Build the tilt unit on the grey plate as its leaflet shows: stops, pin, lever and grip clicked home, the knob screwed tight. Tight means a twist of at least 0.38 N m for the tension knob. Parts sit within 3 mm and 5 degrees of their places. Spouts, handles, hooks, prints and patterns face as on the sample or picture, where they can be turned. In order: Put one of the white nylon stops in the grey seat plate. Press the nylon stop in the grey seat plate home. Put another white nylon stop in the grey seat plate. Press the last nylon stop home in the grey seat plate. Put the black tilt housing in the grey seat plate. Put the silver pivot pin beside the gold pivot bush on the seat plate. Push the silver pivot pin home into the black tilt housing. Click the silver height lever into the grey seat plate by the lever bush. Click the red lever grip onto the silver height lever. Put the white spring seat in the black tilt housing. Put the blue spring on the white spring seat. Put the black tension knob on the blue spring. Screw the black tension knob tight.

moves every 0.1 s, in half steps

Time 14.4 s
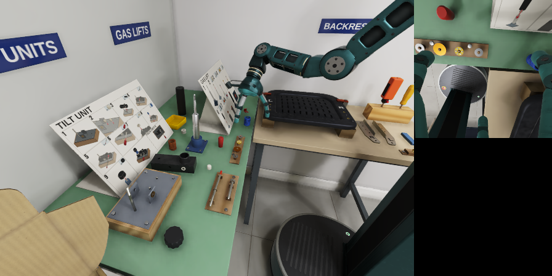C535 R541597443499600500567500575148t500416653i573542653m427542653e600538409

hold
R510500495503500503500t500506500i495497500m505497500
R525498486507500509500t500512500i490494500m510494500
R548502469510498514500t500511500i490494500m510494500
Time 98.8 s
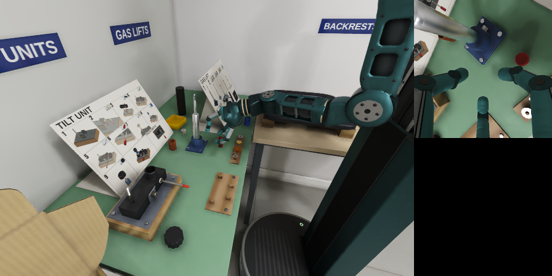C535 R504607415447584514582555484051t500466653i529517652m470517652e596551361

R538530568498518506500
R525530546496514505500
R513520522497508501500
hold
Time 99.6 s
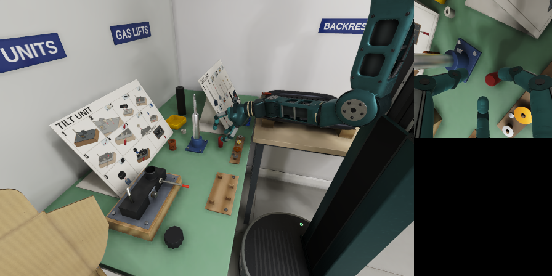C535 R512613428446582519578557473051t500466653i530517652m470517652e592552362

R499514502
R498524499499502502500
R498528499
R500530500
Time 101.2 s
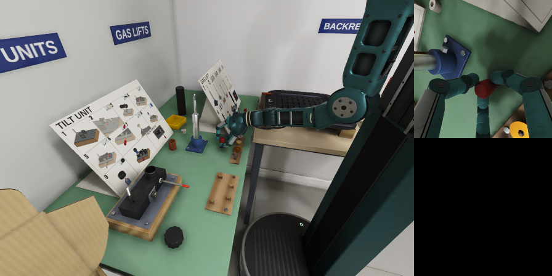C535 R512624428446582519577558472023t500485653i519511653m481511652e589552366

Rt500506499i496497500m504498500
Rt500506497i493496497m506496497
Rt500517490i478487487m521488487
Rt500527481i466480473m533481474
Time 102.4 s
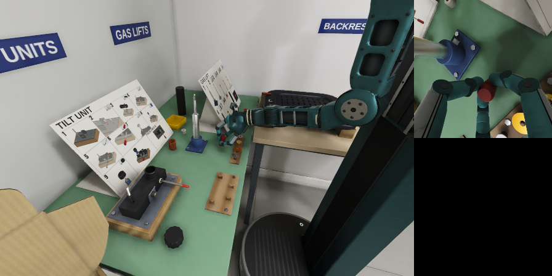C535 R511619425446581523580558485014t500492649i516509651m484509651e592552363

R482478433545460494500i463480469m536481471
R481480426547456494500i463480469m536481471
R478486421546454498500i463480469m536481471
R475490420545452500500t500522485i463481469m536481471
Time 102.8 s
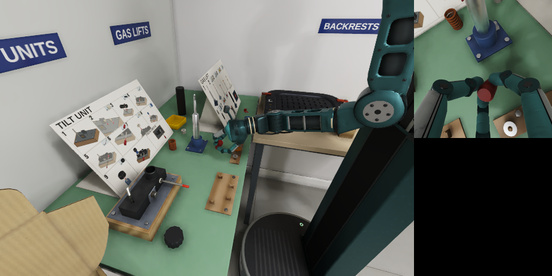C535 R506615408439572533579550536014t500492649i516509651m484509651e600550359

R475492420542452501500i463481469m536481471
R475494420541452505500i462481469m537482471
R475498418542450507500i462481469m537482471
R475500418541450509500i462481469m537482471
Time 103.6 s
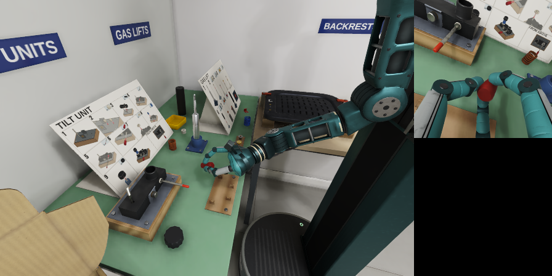C535 R496613371411542518524510597014t500492650i516509651m484509651e604550367

R491506417542454520500i462482469m537483471
R489510421541454522500i461482468m537483471
R488512431538458525500i461482468m537483470
R489510444533464525500t500521486i461482468m538483470
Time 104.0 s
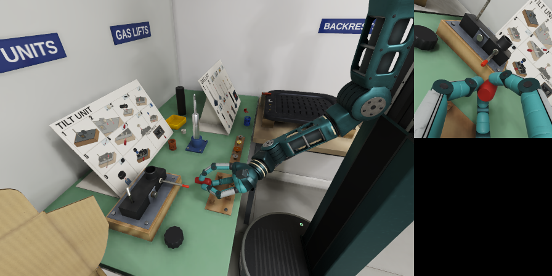C535 R494614356403526500496485599014t500492650i516509651m484509651e597552370

R491508462526472523500i461482467m538483470
R492506476520480516500i461482467m538483470
R496502488512488509500t500521487i461482467m538483470
Ri461482467m538483470
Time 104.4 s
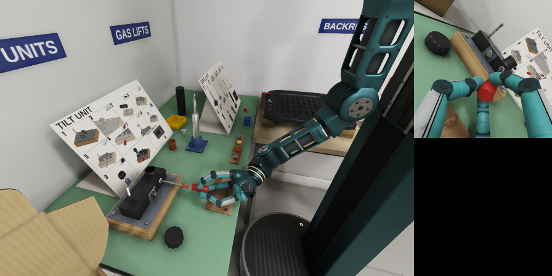C535 R492615349402514488484469594014t500492650i516509651m484509651e590552371

Ri461482467m538483470
Ri461482467m538483470
Rt500520487i461482467m538483470
R496502499i460482466m538483469
R493506497500502500500i460482466m538483469
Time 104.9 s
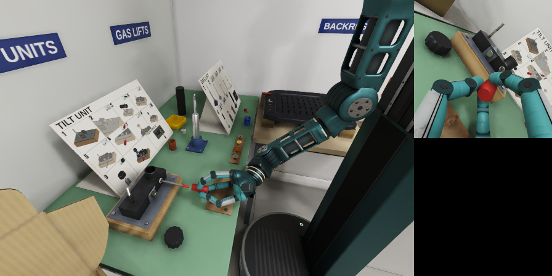C535 R492616349402514488484469594014t500492650i516509651m484509651e590552371

R488504498i460482466m539483469
R487500501i460482466m539483469
R488500504t500520488i460482466m539483469
R490500503i460482466m539483469
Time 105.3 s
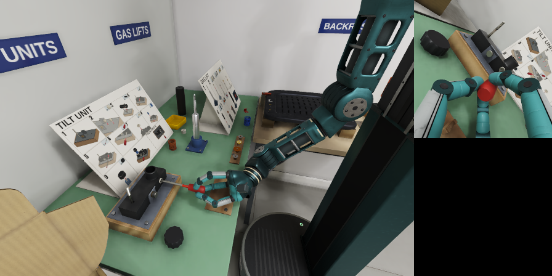C535 R490616350402514488484469594014t500492650i516509651m484509651e587552371

R492500503t500519488i460482466m539483469
R490500503i460482466m539483469
R490500503i460482465m539483468
R493500502i460482465m539483468
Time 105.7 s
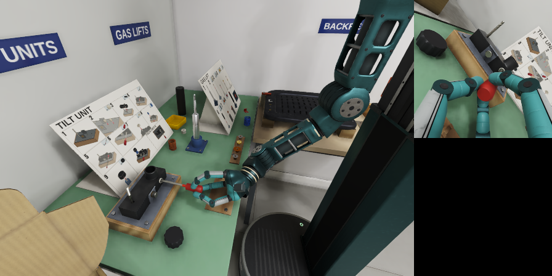C535 R488616350402514488484469594014t500492650i516509651m484509651e585552371

R497500501i460482465m539483468
Ri460482465m539483468
Ri460483465m539483468
R500500500t500519489i460483466m539483468
R497500501t500518489i460483466m540483468
R492500503499500502500i460483466m540483468
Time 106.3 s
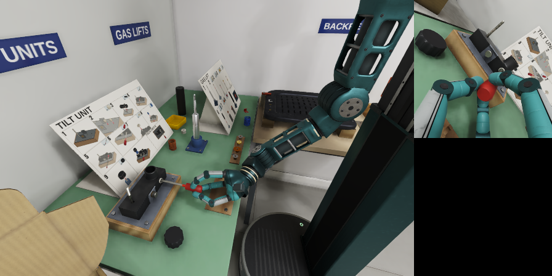C535 R487616350402514488484469594014t500492650i516509651m484509651e585552371

R486500503i460483466m540483468
R481500504i460483466m540483467
R481500506i460483466m540483467
R485500505i460483466m540484467
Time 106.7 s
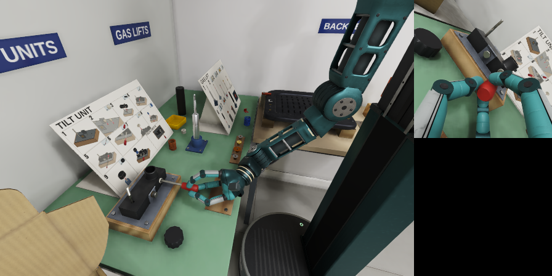C535 R484616351402513488485469594014t500492650i516509651m484509650e581552371

R485500505i460483467m540484468
R481500506t500517490i460484467m540484468
R479500505i460484467m539484468
R479500505i460484467m539484469
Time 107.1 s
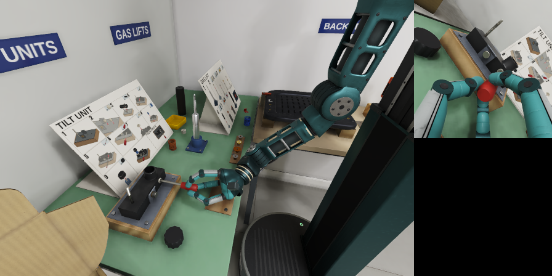C535 R484616351402513488484469594014t500492650i516509651m484509650e579552371

Ri460484467m539485469
Ri460484467m538485470
Rt500516491i460484468m538485471
Ri460484468m538485471
R487500501i460484467m539485470
R492500499i460484467m539485470
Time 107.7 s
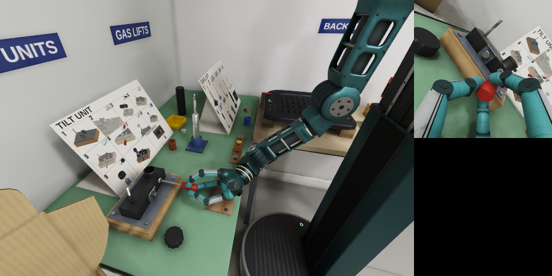C535 R484616352402513488484469594014t500492650i516509651m484509650e579552371

R499500497i460484467m539486471
R503500497t500512494i467487477m531488480
R504500495t500504498i487495494m512496495
R503500497t500499500i500500501m501500500
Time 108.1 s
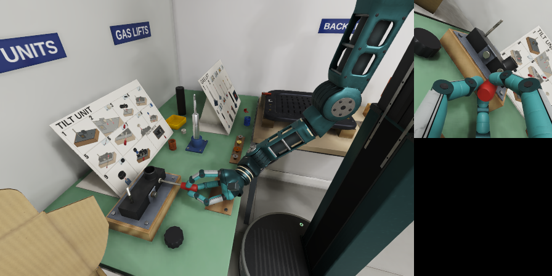C535 R484616351402513488485469594015t500491650i517510651m483510651e581552371

Ri501500500m499500500
Rt500499499i501500499m499500499
Rt500498499i501500499m499500499
Rt500492500i504502499m496502499
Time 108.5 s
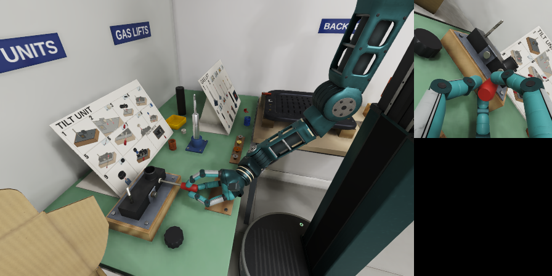C535 R484616351402513488485469594019t500489650i519511652m481511651e581552371

Rt500482501i511506500m488507500
Rt500479502i515509500m485509501
Rt500484502i510506501m489506502
Ri504502501m496502501
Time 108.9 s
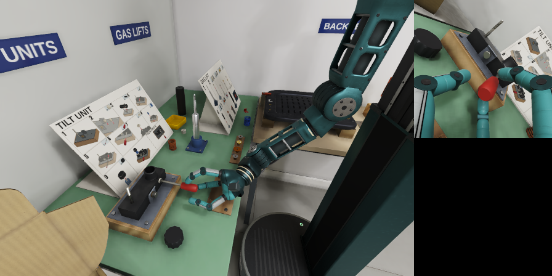C535 R484616351402513488485469594049t500470652i530517652m470517651e581552371

Ri499499501m501499501
hold
Rt500499500
hold
hold
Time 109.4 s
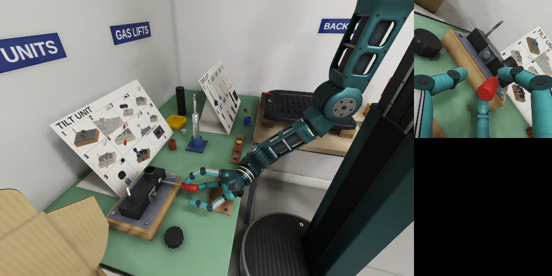C535 R484616351402513488485469594054t500465652i530518653m469518653e581552371

R526500493
R550498487504498500500t500503500i497499500m503498500
R559492492516494504500t500505500i496497500m505497500
R551482502531488509500t500505500
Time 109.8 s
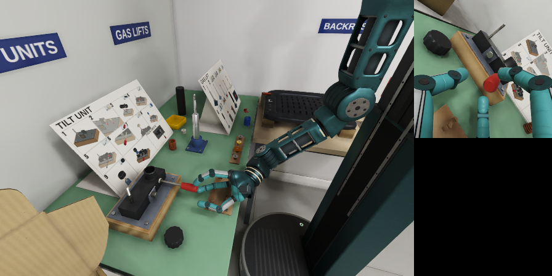C535 R492615349402513487483464592049t500468652i528516653m472516653e591552371

R532472512546480513500t500505500i496497500m505497500
R512464519556476515500t500503499i496498499m504498499
R495460524558472516500t500511496i485492494m514492494
R486458527558470516500t500501499i498499499m502499499
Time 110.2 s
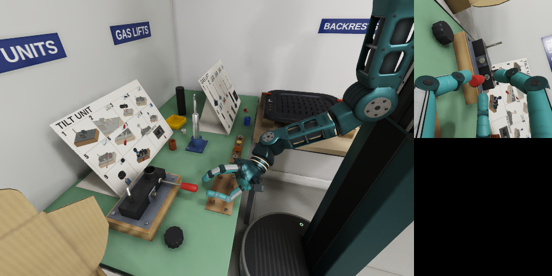C535 R497608352404510474475431567034t500474651i522513651m478512651e600551368

R475456527558466516500t500507498i491495497m509495497
R469456527556464515500t500496502i506503503m494503503
R459456529555462512500t500497502
R453458529553460512500
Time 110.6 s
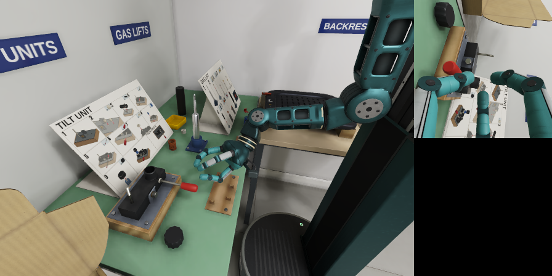C535 R490598358412515454471408525032t500475652i521512651m480512651e595552368

R446460529553460512500
R444462528551460511500
R445464526547460511500
R450466524543462510500
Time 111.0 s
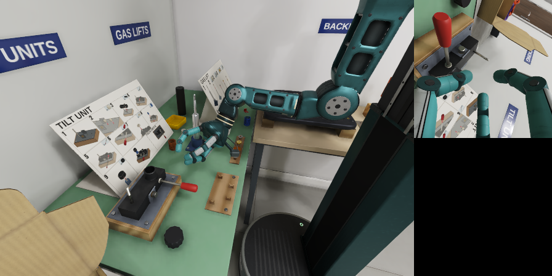C535 R479590364427529438479404480037t500473652i523513652m477513652e579552373

R461474519536470507500
R472480513526478504500
R485490505515488501500
hold
